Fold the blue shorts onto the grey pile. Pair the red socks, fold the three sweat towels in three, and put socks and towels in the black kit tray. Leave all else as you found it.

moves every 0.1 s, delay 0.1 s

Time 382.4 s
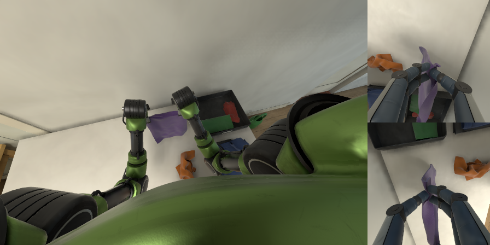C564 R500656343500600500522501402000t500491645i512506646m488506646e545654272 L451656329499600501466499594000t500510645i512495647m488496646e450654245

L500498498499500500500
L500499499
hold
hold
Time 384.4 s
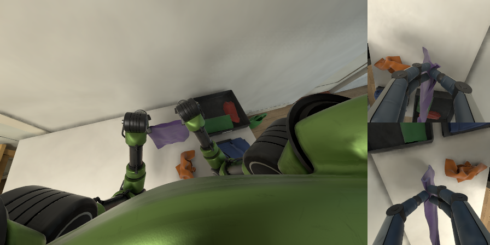C564 R504659330500600500521500402000t500491645i512506646m488506646e553656262 L454659316500600500467500594000t500510645i512496647m488496646e448656233

R490516538 L489517537
R489511540 L489511540
R489508540 L488508540
R489508540 L488507540
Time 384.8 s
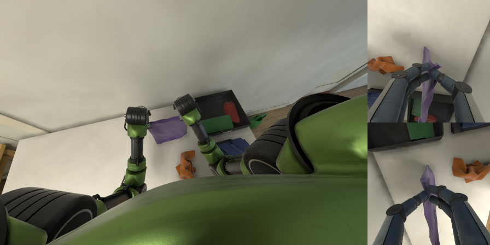C564 R501666342500600499521499402000t500491645i512506646m488506646e550655266 L451666327500600499467501594000t500510645i512496647m488496646e449655238

R489509540 L488508540
R490512540500500500500 L489512539
R490516539 L489516538500500500500
R490520537499500499500 L489520537499500499500
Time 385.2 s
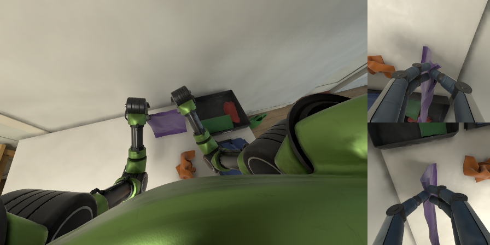C564 R497669356500600499521499402000t500491645i512506646m488506646e544654276 L447669342500600499467501594000t500510645i512496647m488496646e449654249

R491522535498500499500 L490522536498500499500
R491524534498500499500 L490524534498500499500
R491526533498500500500 L490526532497500499500
R492528531497500500500 L491528530497500499500
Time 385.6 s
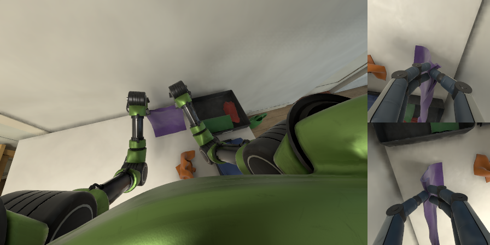C564 R494677368502600496521496402000t500491645i512506646m488506646e539651284 L443677354501600496467504594000t500510645i512496647m488496646e448651259

R492529530497500499500 L491529530497500499500
R493531528497500499500 L492531529497500500500
R493532527497500499500 L492531527497500499500
R494531523497500499500 L493530523497500499500
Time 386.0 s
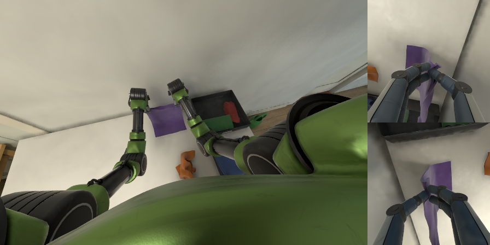C564 R491688379503600492521491403000t500491645i512506646m488506646e535647293 L440688365502600491467509594000t500510645i512496647m488496646e447648268

R495527520497500499500 L494527519497500499500
R496521515 L495522514
R498515510498500500500 L497516510499500500500
R499509505 L498508505
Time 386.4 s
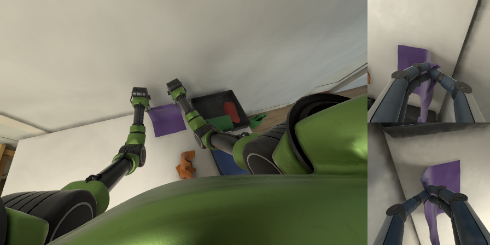C564 R489698386504599487521487403000t500491645i512506646m488506646e532643300 L438698372504599487467514593000t500510645i512496647m488496646e446643276

L499503501500500500500
hold
L500499499
hold
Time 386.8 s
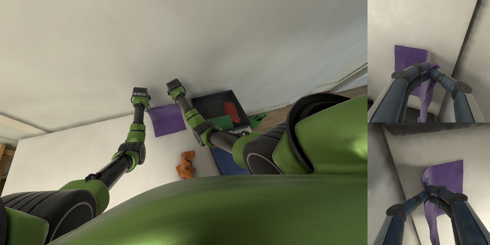C564 R488700388504599486521486403000t500491645i512506646m488506646e531642302 L438700374504599487467514593000t500510645i512496647m488496646e446643278

hold
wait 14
R501499497 L500499498
R503498491501500500500 L502498492501500500500
R505498483503501500500 L505498483502499501500
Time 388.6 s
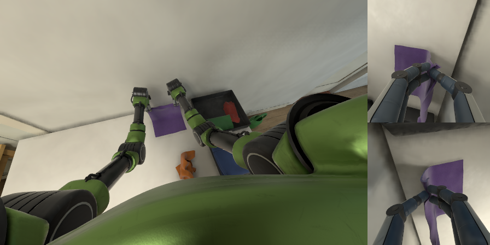C564 R488700388504599486521486403000t500491645i512506646m488506646e531642302 L438700373504599487467514593000t500510645i512496647m488496646e446642278

R508498473504501501500 L508497473504499501500
R510497465505500501500 L510497464505500501500
R511498460506500502500 L511498460505500502500
R511499458506500501500 L512500459505500502500
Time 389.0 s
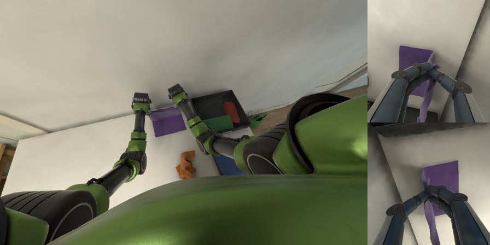C564 R491700379503600491520491403000t500491645i512506646m488506646e535647293 L441700364503600492466509594000t500510645i512496647m488496646e447648268

R512503459506500501500 L511503460505500502500
R511507461505500501500 L511506461505500501500
R511512462505500502500 L511511462505500501500
R511515462505500502500 L511514462505500501500
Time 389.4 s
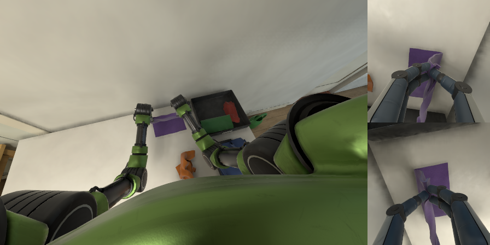C564 R495701365501600499520499402000t500491645i512506646m488506646e543653278 L444701351500600498466502594000t500510645i512496647m488496646e448653252

R510517463505500501500 L510517462505500502500
R510518463505500501500 L510519463505500502500
R510521465505500501500 L509521465505500502500
R510523466505500502500 L509523466506500501500
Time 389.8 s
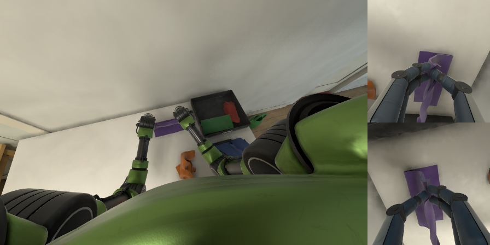C564 R498707353499600505520505402000t500491645i512506646m488506646e552655264 L448707339498600504466495594000t500510645i512496647m488496646e448655235

R509525468505500502500 L509525468506500501500
R509526469505500502500 L509526469505500501500
R509528470505500501500 L508528469505500501500
R508528471505500501500 L508528470504500501500
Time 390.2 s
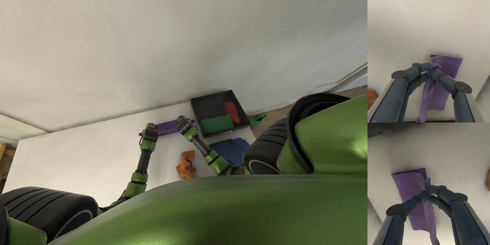C564 R501716342497599511520512403000t500491645i512506646m488506646e560655253 L451716328497599511466489593000t500510645i512496647m488496646e447655222

R508526473504500501500 L507527473504500501500
R507524477503500501500 L507523477503500501500
R505519482502500501500 L505519482
R504514487502500501500 L504514487502500500500
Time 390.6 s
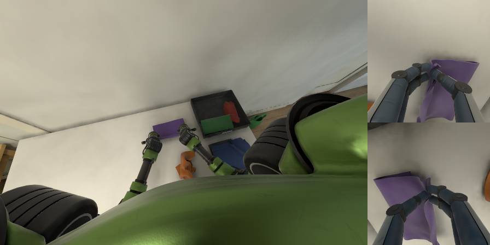C564 R504725334496599516520516403000t500491645i512506646m488506646e567654247 L454725319495599515466484593000t500510645i512496647m488496646e444654213

R502508492 L502508492
hold
L500500499
hold
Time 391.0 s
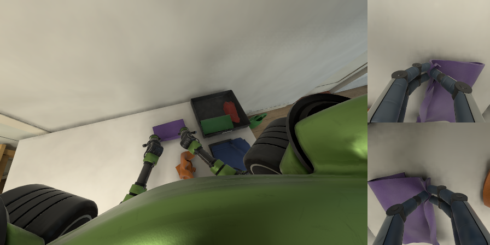C564 R504728331495598517520518404000t500491645i512506646m488506645e569653246 L454728317496599517466483592000t500510645i512496647m488496646e443653211

hold
hold
hold
L500500500
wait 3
R504503496502500500500t500518490i500487493m500488494 L502503496502500501500t500481490i500514492m500513492
R506507493503499501500t500501497i500503498m500503499 L505506492504501502500t500498497i500497498m500496498
R507509491504499501500t500481500i500519500m500520501 L506508489504501502500t500518500i500482500m500482500
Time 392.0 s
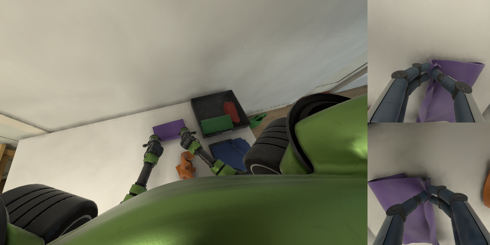C564 R505729330495598518520519404000t500491645i512506646m488506645e569653245 L455729317495598518466482592000t500510645i512495646m488496646e443653210

R505507491t500476501i500525501m500525501 L505508489504501501500t500524501i500476500m500477500
R503505491503500501500t500475501i500525501m500525501 L503506491503500501500t500525502i500477501m500476501
R502504493503500501500t500487500i500515500m500514500 L502504493503500501500t500513500i500483500m500483500
R501502494t500495500i500506500m500506500 L502502494t500504500i500491500m500491500
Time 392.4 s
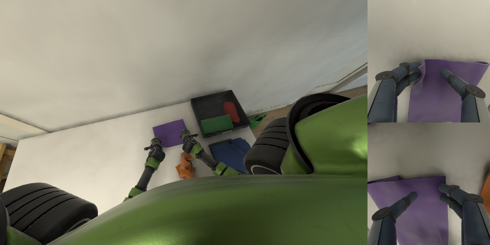C564 R506731328494597522520523405047t500467645i512531646m488531647e572652244 L456731314493597522467477592044t500533646i512472647m488472646e440652208

R502501494m500501500 L502501494i500496500
R502500493 L502500494
R502500493 L502499493
R502499493 L502499493
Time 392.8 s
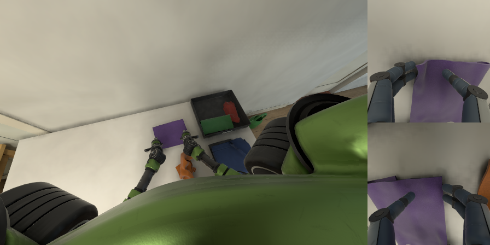C564 R507732326494597523520524405053t500464645i512534646m488534646e574652243 L457732312493597523467476591052t500535645i512466646m488466646e439652207

R502499493 L502500493
R502500492 L502500493
R502500492 L502500493
R502499492 L502499492
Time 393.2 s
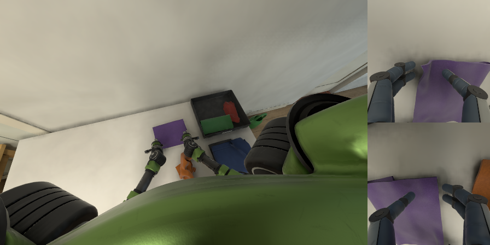C564 R508732323494597523520524405053t500464645i512534646m488534646e576651242 L457732309493597523467476591052t500535645i512466646m488466646e438651205

R502499493 L502499492
R502498494 L502499493
R501498494 L501498494
hold
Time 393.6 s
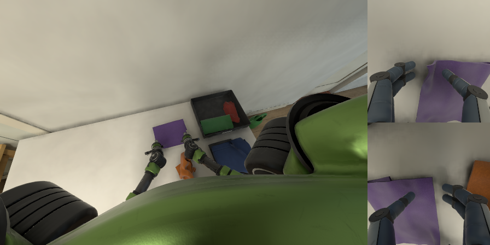C564 R508731321493597523520524405053t500464645i512534646m488534646e578650242 L458732307493597523467476591052t500535645i512466646m488466646e436651204

L501499498
hold
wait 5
R500501500
hold
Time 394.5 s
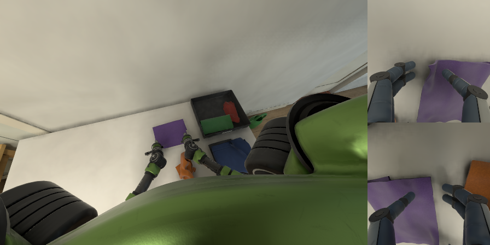C564 R508731320493597523520524405053t500464645i512534646m488534646e579650241 L458731306493597523467476591052t500535645i512466646m488466646e436650203

hold
hold
R500498500 L499500499498500499500
R500497500 L499501499496500498500
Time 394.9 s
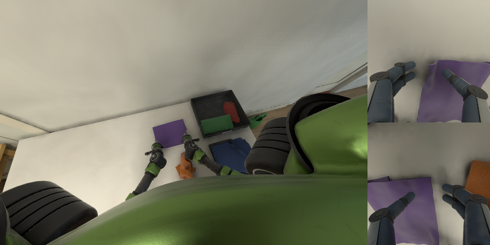C564 R508732321493597523520524405053t500464645i512534646m488534646e579650242 L458731306493597523467476591052t500535645i512466646m488466646e436650203

R500495500499500499500 L499501498492500497500
R500493500497500499500 L499502497490500497500
R499491500496500499500 L499502494489500497500
R499489501496500499500 L499503491488500497500
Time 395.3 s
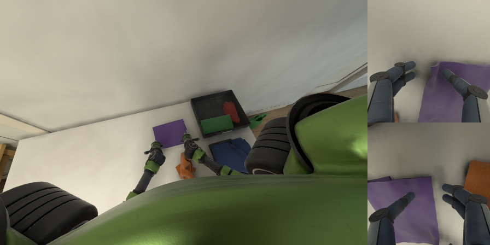C564 R508730321494598521520522405053t500464645i512534646m488534646e579650241 L458732305496599514466486593052t500535645i512466646m488466646e438651204

R498488503496501499500 L500503488488500497500
R498487506496501499500 L500503486489500497500
R497488508496500499500 L501502485492500498500
R496489510496499499500 L503502484495500498500
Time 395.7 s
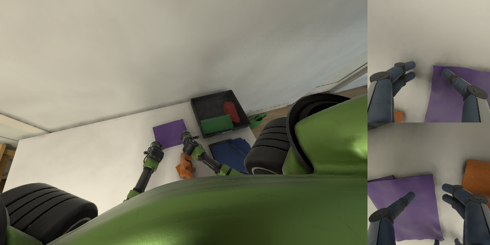C564 R508726322496599516520517403053t500464645i512534646m488534646e577651241 L458733301500600500466500594052t500535645i512466646m488466646e440652205

R495491511496500499500 L504501485497500499500
R496494511496500499500 L503500487
R497496510 L502500490
R498498507498500499500 L502500493
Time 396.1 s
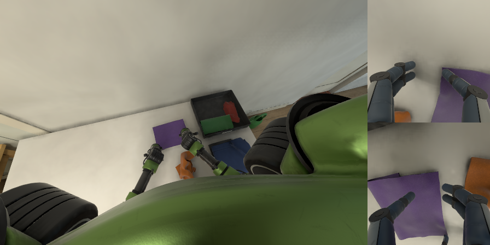C564 R506723326497599511520512403053t500464645i512534646m488534646e573652243 L459734296501600497466503594052t500535645i512466646m488466646e439651204

hold
hold
L500500499
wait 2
R499499503 L501491500
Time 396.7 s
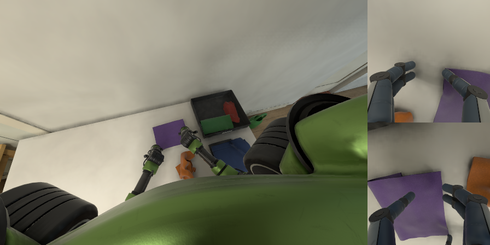C564 R506723327497599510520511403053t500464645i512534646m488534646e571653244 L459734295501600497466503594052t500535645i512466646m488466646e438650203

R498498507499500500500 L501482502501500500500
R497497513498500500500 L502474508502500500500
R495497518497500500500 L501471515503500501500
R495498519 L498475526
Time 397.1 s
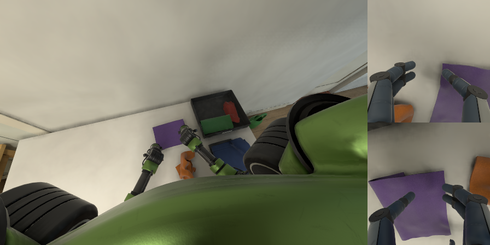C564 R505722330497600509520509403053t500464645i512534646m488534646e569653246 L460728296501600498466502594052t500535645i512466646m488466646e438650202

R495499517498499499500 L495482535502501501500
R496500514498499499500 L493490541502501500500
R496500514498499499500 L492494542502501501500
R495501514 L492498542502501501500
